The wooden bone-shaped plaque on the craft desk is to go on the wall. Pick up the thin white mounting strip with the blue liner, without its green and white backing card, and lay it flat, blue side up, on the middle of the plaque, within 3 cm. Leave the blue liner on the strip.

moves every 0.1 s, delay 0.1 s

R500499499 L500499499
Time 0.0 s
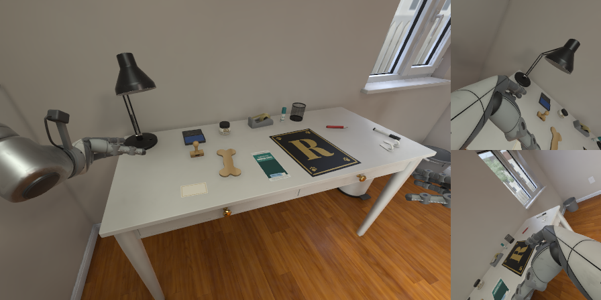C534 R617580333435524572575508566104t509490633i525612635m507613635r489613631e618617211 L434568357564539566577476440104t509510633i525388635m506387635r489387631e361584264

Ri499500500m500498500
Ri497500500m499479498r500489501
Ri494500500m498453484r499455493
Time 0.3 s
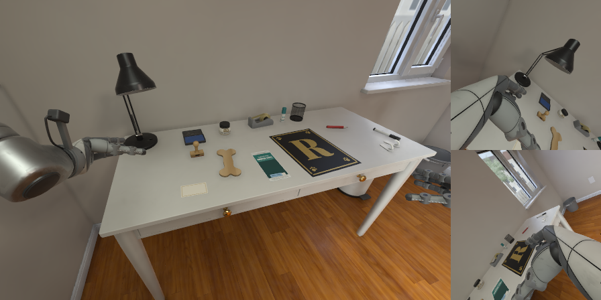C534 R617580334435524572575508566104t509490633i524612635m506610635r489613631e618617211 L434568357564539566577476440104t509510633i525388635m506387635r489387631e361584264

Ri493500499m500443458r499438468
R499499499m501461455r500450443
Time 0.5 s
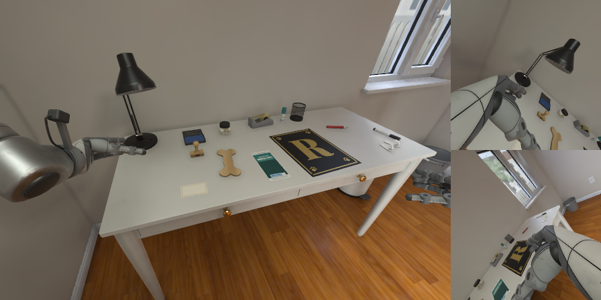C534 R617580334435524572575508566086t509490633i520612635m505573625r488579628e618617211 L434568357564539566577476440104t509510633i525388635m506387635r489387631e361584264

Rm502485470r500479452
Rm501497488r501496479
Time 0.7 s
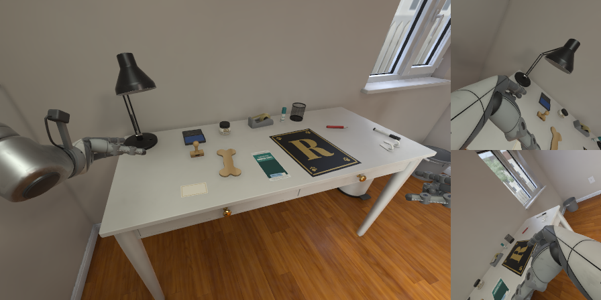C534 R617580334435524572575508566074t509490633i517612634m506548590r488544585e618617211 L434568357564539566577476440104t509510633i525388635m506387635r489387631e361584264

Rm500499493r501500493 L499499498
Rm500500495r501500497
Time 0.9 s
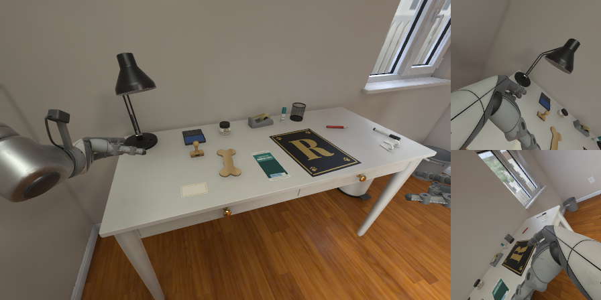C534 R617580334435524572575508566073t509490633i517612634m507547585r488543574e618617211 L434568357564539566577476440104t509510633i525388635m506387635r489387631e361584264

R498498501500500498500t501504501i500493502
R492496511498498492500t501507501i499489502
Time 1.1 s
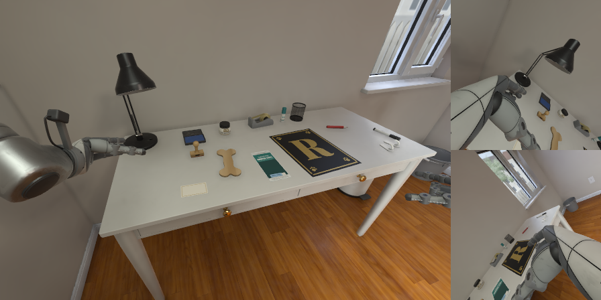C534 R617580334435524572575508566073t509490633i517612634m506547581r489543572e618617211 L434568357564539566577476440104t509510633i525388635m506387635r489387631e361584264

R485495522496497486500t502510500i500487501
R480495529497496482500t502510500i500489500
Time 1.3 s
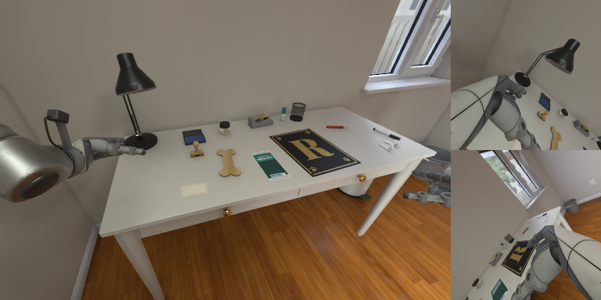C534 R615580336435528571575505566066t509494634i516605636m507547580r489543572e621615213 L434568357564539566577476440104t509510633i525388635m506387635r489387631e361584264

R477497531499496482500t502510500i500490496
R475498532502495482500t502510497i500491493
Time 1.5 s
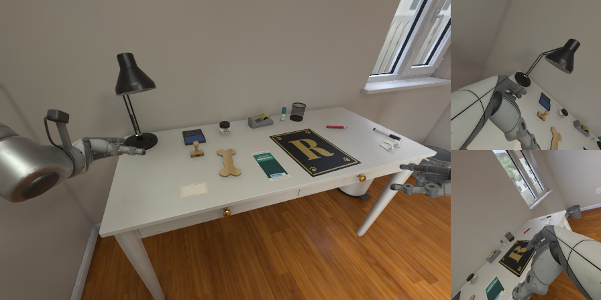C534 R611580342437538568573497569054t511501634i516597636m507547580r489543571e627611219 L434568357564539566577476440104t509510633i525388635m506387635r489387631e361584264

R474499532504495482500t502510493i500491490
R472501533506495482500t502510490i500491492
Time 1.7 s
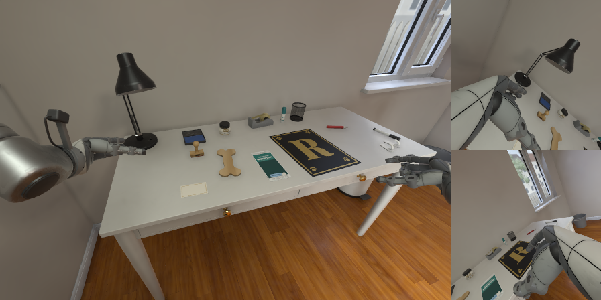C534 R605580351441547566568484572041t512510632i516588630m507547580r489543571e632609230 L434568356564540566577476440104t509510633i525388635m506387635r489387631e361584264

R470503534507494483500t502509491i500491495
R467506534506493484500t502509495i501491498
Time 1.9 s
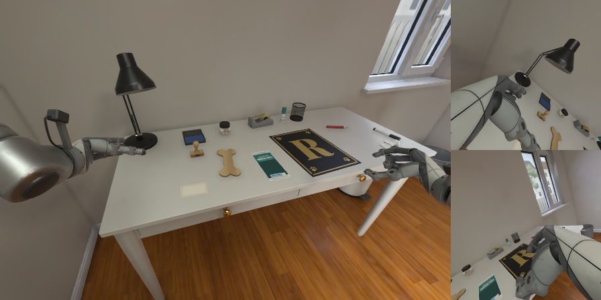C534 R599581358445551566562472573031t514517625i516582624m507547580r489543571e634609238 L434568356564540566577476440104t509510633i525388635m506387635r489387631e361584264

R464508535506493484500t501508498i501490500e500503543
R462510534504492483500i501495500e499501545
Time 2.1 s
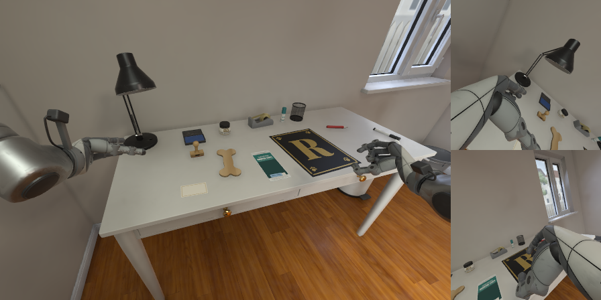C534 R594582364447554565556465575025t515521622i517577623m507547580r489543571e634609242 L434568356564540566577476440104t509510633i525388635m506387635r489387631e361584263

R461512533502491483500t501504500i501495500
R463514530499491484500t500504500
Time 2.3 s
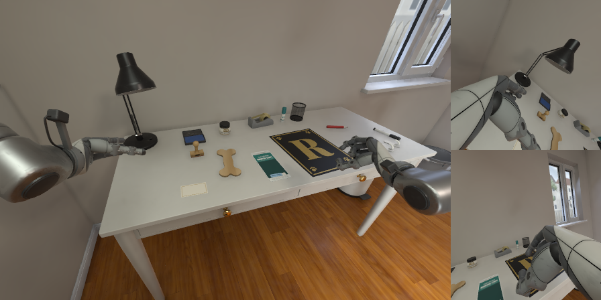C534 R586585372450558564547456577018t515525622i518572624m507547580r489543571e634609252 L434568356564540566577476440104t509510633i525388635m506387635r489387631e361584263

R467515526496491485500
R471515521493492485500t501504500
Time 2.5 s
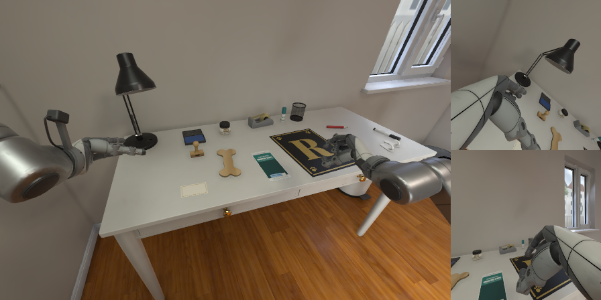C534 R578588378453564561536451580015t516527622i518570624m507547580r489543571e635606261 L434568356564540566577476440104t509510633i525388635m506387635r489387631e361584263

R474514518491492485500t500501500i500499500
R478513515490493485500t500504499i500494498m500500499r500500499
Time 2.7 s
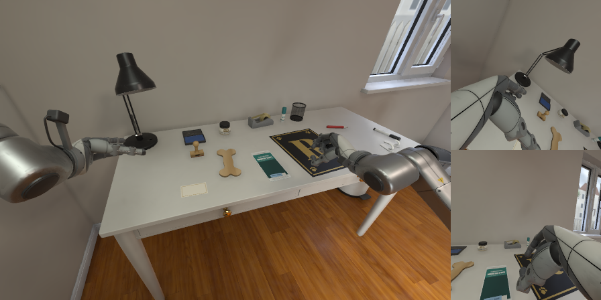C534 R570593384459574553523452585012t516530622i518570623m507547580r489543571e636598274 L434568356564540566577476440104t509510633i525388635m506387635r489387631e361584263

R480513513490493485500t500501500i499500500m500500501r500500499e499475539
R481512511489493486500t500502500i500499500m500500501e495478538
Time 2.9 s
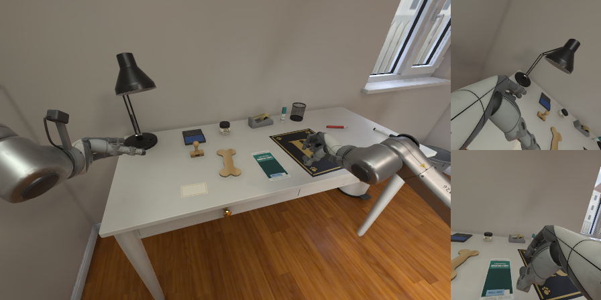C534 R566596387465582545514457589009t517531622i518567623m507547579r489543571e636593282 L434568356564540566577476440104t509510633i525388635m506387635r489387631e361584263

R483512511489493487500i500502501r500500501
R484511510488492487500
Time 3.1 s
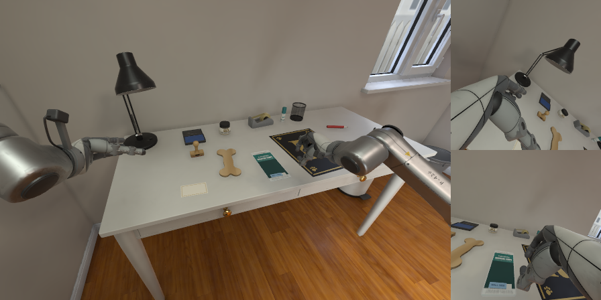C534 R563599389470587539507462592010t517532622i518568623m507547580r489543571e636591286 L434568356564540566577476440104t509510633i525388635m506387635r489387631e361584263

R484512510488492487500
R484511509489493487500
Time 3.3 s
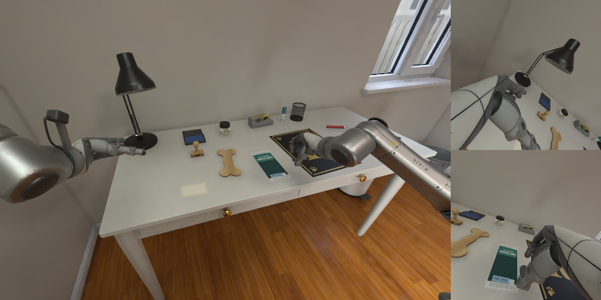C534 R560602391477593529498470595009t517532622i518569624m507547581r489543571e634586294 L434568356564540566577476440104t509510633i525388635m506387635r489387631e361584263

R485512509489493487500
R485511509488492487500
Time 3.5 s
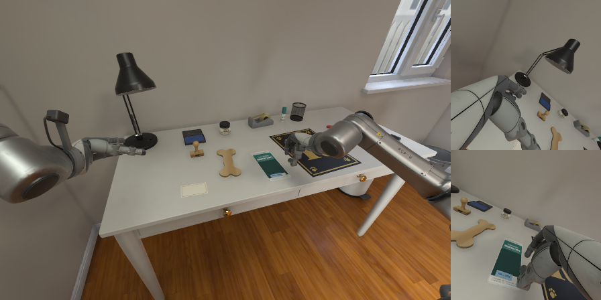C534 R557606393487598518489481597009t517532622i518569624m507547581r489543572e629582305 L434568356564540566577476440104t509510633i525388635m506387635r489387631e361584263

R487510507489493489500
R491505503494496494500
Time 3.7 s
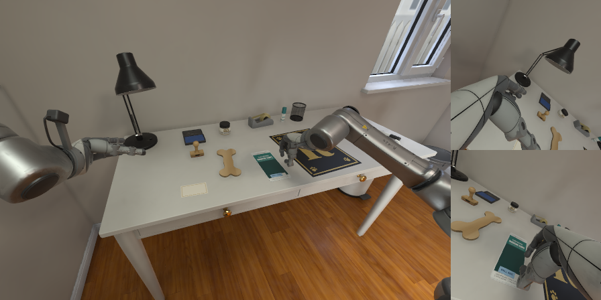C534 R554609395496600508481491598009t517532622i518569624m507547581r489543572e624581311 L434568356564540566577476440104t509510633i525388635m506387635r489387631e361584263

hold
hold
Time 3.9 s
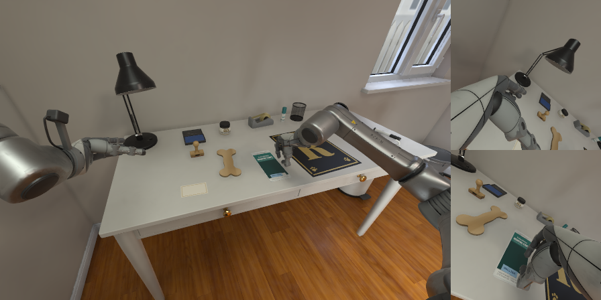C535 R553610395499600505479495598009t517532622i518569624m507547581r489543572e623580312 L435568356564540566577476440104t509510633i525388635m506387635r489387631e361584263

L500499499
hold
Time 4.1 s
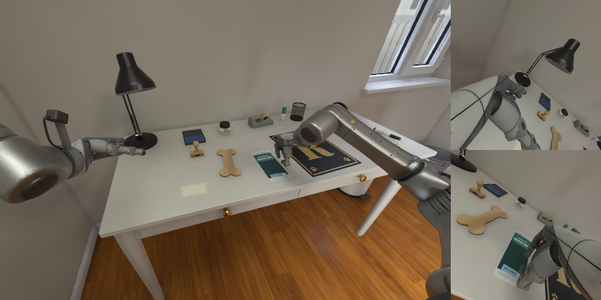C534 R553610395499600505479495598009t517532622i518569624m507547581r489543572e623580312 L434568356564539566577476440104t509510633i525388635m506387635r489387631e361584263

hold
hold
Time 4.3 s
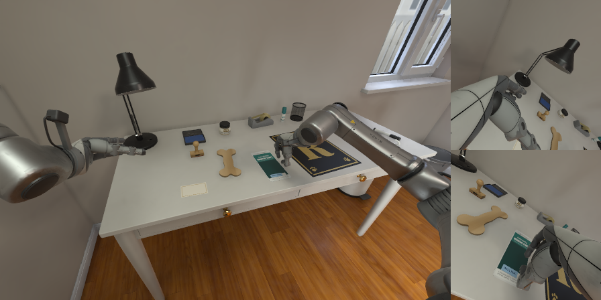C534 R553610396499600505479495598009t517532622i518569624m507547581r489543572e623580312 L434568356564539566577476440104t509510633i525388635m506387635r489387631e361584263

hold
R500517502e495512500
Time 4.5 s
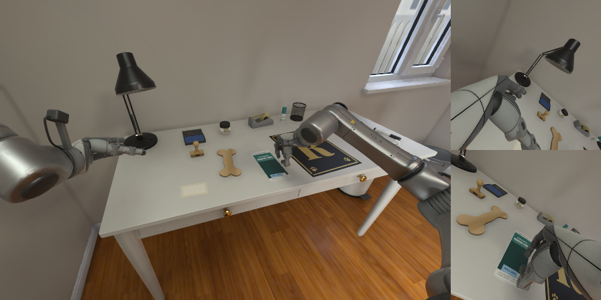C534 R553610396499600505479495598009t517532622i518569624m507547581r489543572e623580312 L434568356564539566577476440104t509510633i525388635m506387635r489387631e361584263

R499534505e492522498
R499540505500501500500e492523497
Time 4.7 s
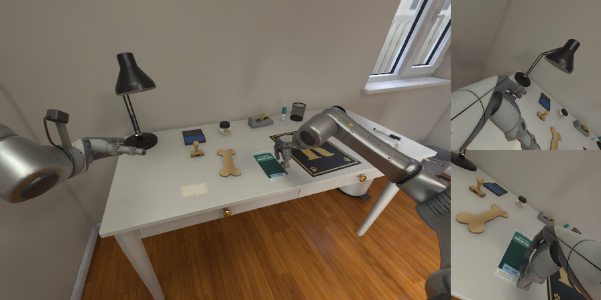C534 R553615397499600505479495598009t517532622i518569624m507547581r489543572e623582312 L435568356564539566577476440104t509510633i525388635m506387635r489387631e361584263

R500534502e495518496
R500525499
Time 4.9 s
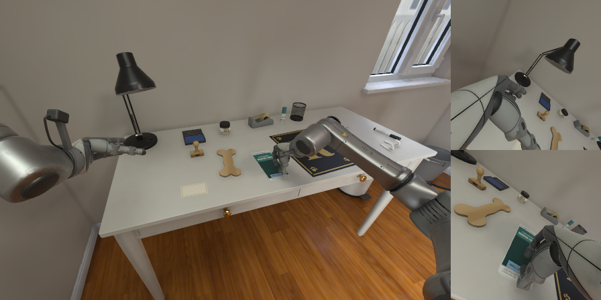C534 R553625398499600505480495598009t517532622i518569624m507547581r489543572e621588311 L435568356564540566577476440104t509510633i525388635m506387635r489387631e361584263

R500518498
R500511499
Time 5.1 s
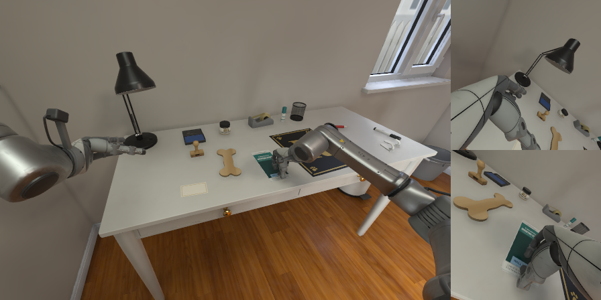C534 R553628398499600505480495598009t517532622i518569624m507547581r489543572e621589310 L435567356564539566577476440104t509510633i525388635m506387635r489387631e361584263

R500507499
R499503499
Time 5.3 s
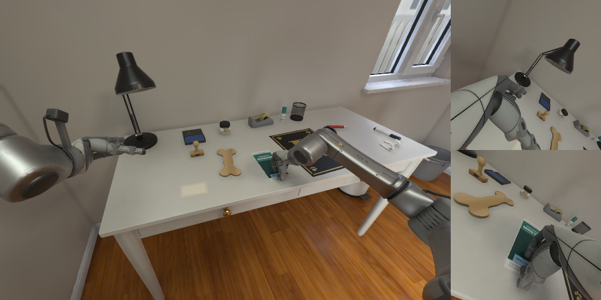C534 R553631398499600505480495598009t517532622i518569624m507547581r489543572e621591310 L435567356564539566577476440104t509510633i525388635m506387635r489387631e361583263

hold
hold
Rt500500501
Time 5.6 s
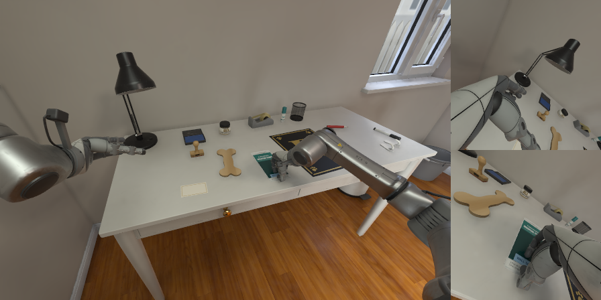C534 R553631398499600505480495598009t517533622i518569624m507547581r489543572e621591310 L435567356564539566577476440104t509510633i525388635m506387635r489387631e361584263

Ri499501500
R500500499
R500501499
Rt500499501
hold
Ri500499500
hold
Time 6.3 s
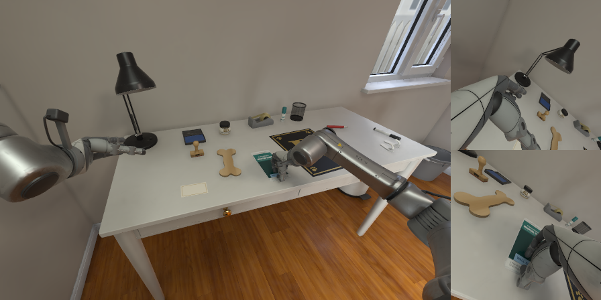C534 R553631398499600505480495598009t517533622i518570624m507547581r489543572e621591310 L435567356564539566577476440104t509510633i525388635m506387635r489387631e361584263

Rt500501501i500498500
Rt501504500i501495500
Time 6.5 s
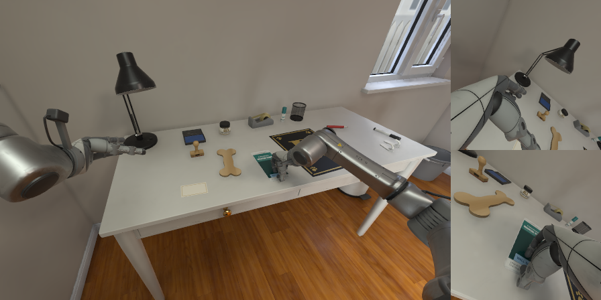C534 R553631398499600505480495598008t517533622i518569624m507547581r489543572e621591310 L435567356564539566577476440104t509510633i525388635m506387635r489387631e361584263

hold
Rt501504500i501495500
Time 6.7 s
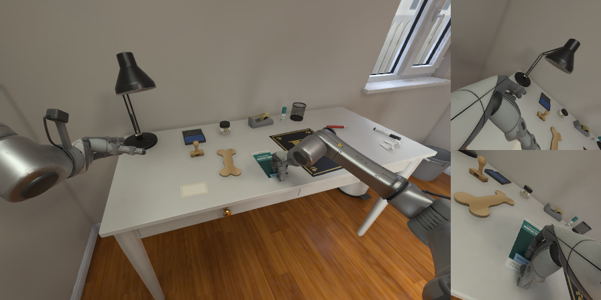C534 R553631398499600505480495598005t517536622i519566624m507547581r489543572e621591310 L435567356564539566577476440104t509510633i525388635m506387635r489387631e361584263

Rt500504500i500495500
Rt500501500i499500500
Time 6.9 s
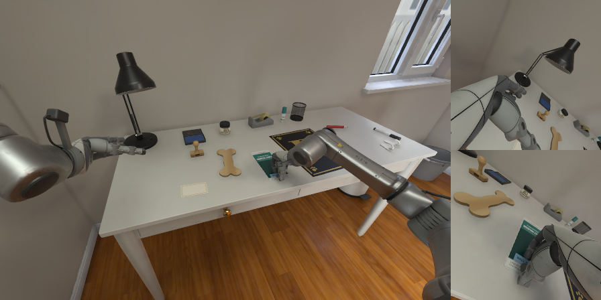C534 R553631398498600505480495598002t517537622i519564624m507547581r489543572e621591310 L435567356564539566577476440104t509510633i525388635m506387635r489387631e361584263

Rt500502499i500498499m500500498r500500499
Rm500500497r500500497
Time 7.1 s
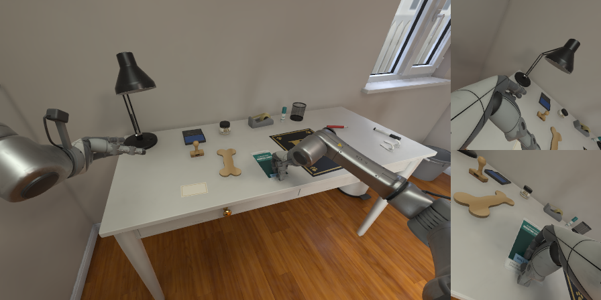C534 R552631398498600505480495598002t517537622i519564624m507547581r489543572e621591310 L435567356564539566577476440104t509510633i525388635m506387635r489387631e361584263

Rm500500496
Rm500500497r500500497
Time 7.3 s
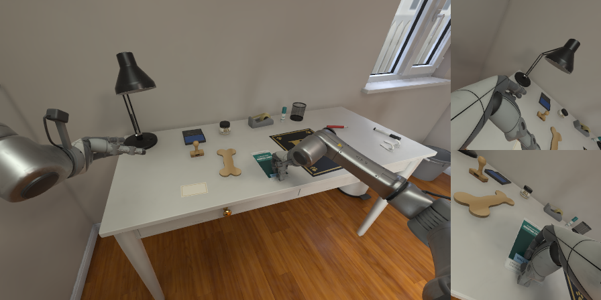C534 R552631398498600505480495598002t517537622i519564623m507547579r489543570e621591310 L435567356564539566577476440104t509510633i525388635m506387635r489387631e361584263

Rm500500497r500501497
hold
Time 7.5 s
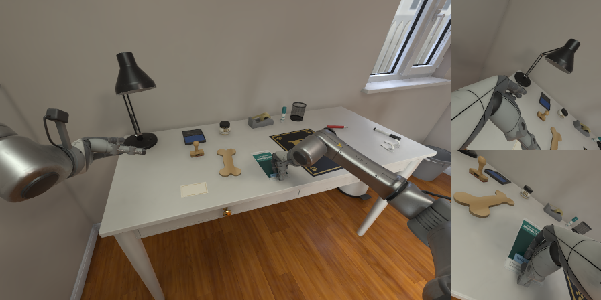C534 R553631398499600505480495598002t517537622i519564623m507547576r489544568e621591310 L435567356564539566577476440104t509510633i525388635m506387635r489387631e361584263

hold
R501502499
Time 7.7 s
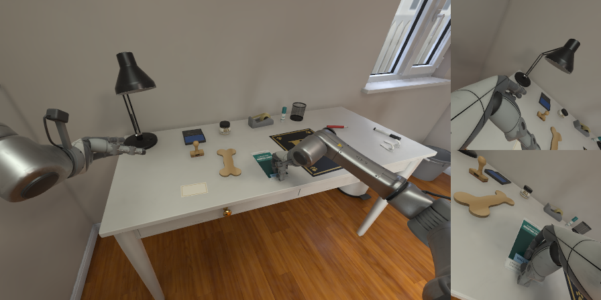C534 R553631398498600505480495598002t517537622i519564623m507547575r489544566e621591310 L435567356564539566577476440104t509510633i525388635m506387635r489387631e361584263

R501503499
R500504499
R500504499499500499500
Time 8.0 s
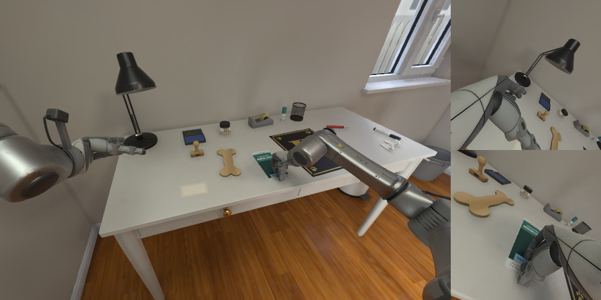C534 R553631398498600505480494598002t517537622i519564623m507547575r489544566e621591310 L435567356564539566577476440104t509510633i525388635m506387635r489387631e361584263

R500501499497500499500
R500499500495500499500
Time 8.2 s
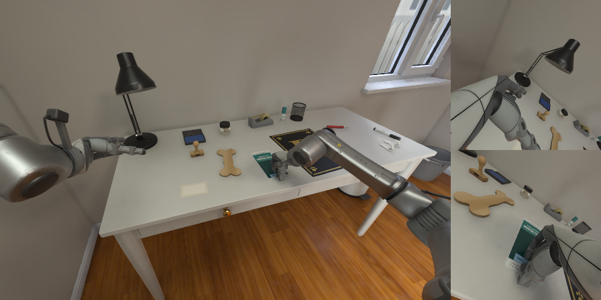C534 R553631398499600504480496598002t517537622i519564623m507547575r489544566e620591310 L434567356564539566577476440104t509510633i525388635m506387635r489387631e361584263

R500497500496500499500
R500495499498500499500
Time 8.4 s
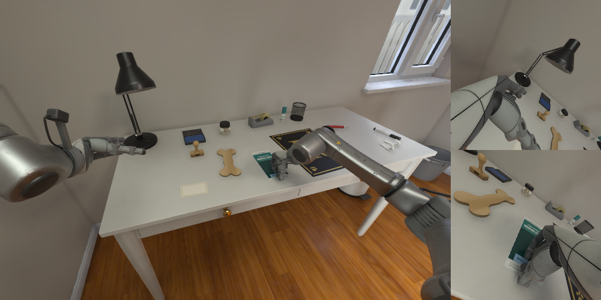C534 R553631398500600500480500598002t517537622i519564623m507547575r489544566e620590311 L435567356564540566577476440104t509510633i525388635m506387635r489387631e361584263

R500494499t500503499m500500499r500500499
R500493499t500503499
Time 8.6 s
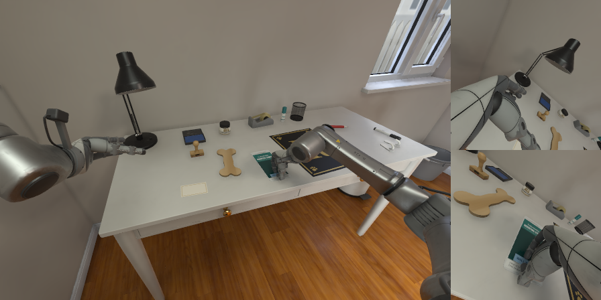C534 R553630398500600500480500598002t517537622i519564624m507547574r489544566e619590312 L435567356564539566577476440104t509510633i525388635m506387635r489387631e361584263

R500491499503500501500t500503499
R500489498505500501500t500503500
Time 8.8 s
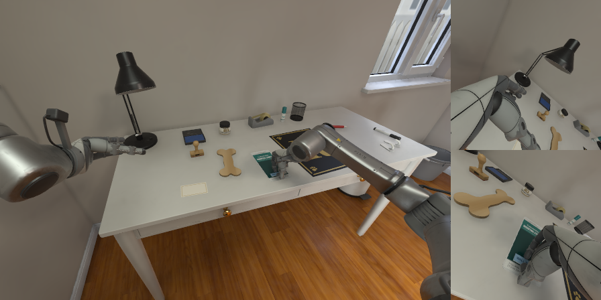C534 R553629398500600501480499598002t518537622i519564624m507547574r489544565e620589311 L435567356564539566577476440104t509510633i525388635m506387635r489387631e361583263

R500492498504500501500t500503500
hold
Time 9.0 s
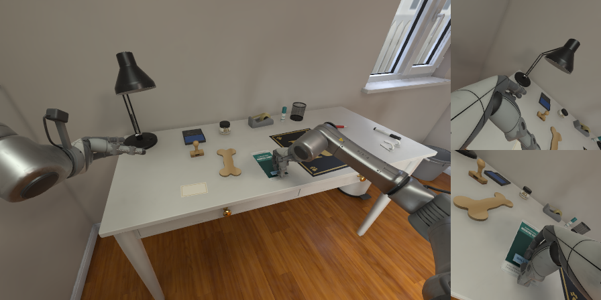C534 R553627398499600504480495598002t517537622i519564624m507547574r489544565e621588311 L435567356564539566577476440104t509510633i525388635m506387635r489387631e361583263

Rt500503499i501496499
hold
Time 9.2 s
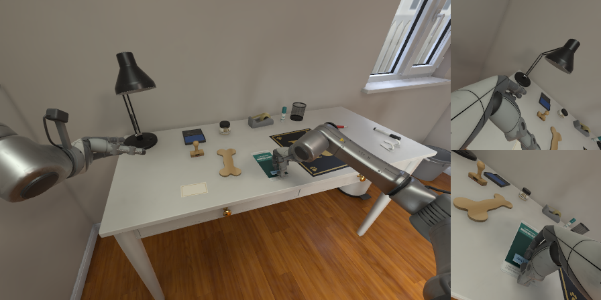C534 R553627398499600505480495598002t517537623i519564624m507547574r489544565e621588310 L434567356564539566577476440104t509510633i525388635m506387635r489387631e361584263

R498498499500501500500
R491493502500508500500e488505510
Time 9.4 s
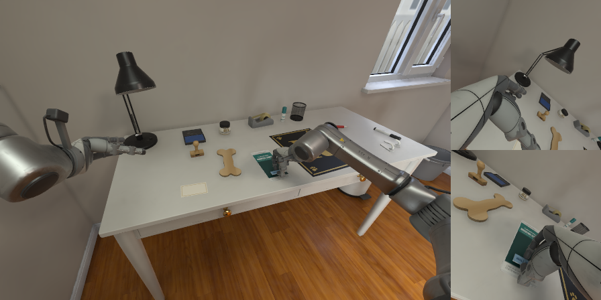C534 R553627398499600505480495598002t517537623i519564624m507547574r489544565e621588310 L434567356564539566577476440104t509510633i525388635m506387635r489387631e361584263

R484489506500515500500e478506519
R479489508500519499500e472506524
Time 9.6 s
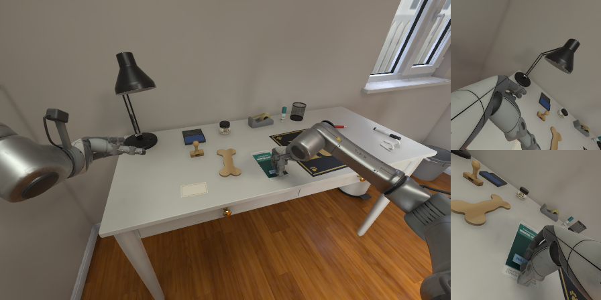C534 R549625399499600505491495599002t517537623i519564624m507547574r489544565e617590314 L434567356564540566577476440104t509510633i525388635m506387635r489387631e361584263

R478490508500520499500
R477491509501519499500
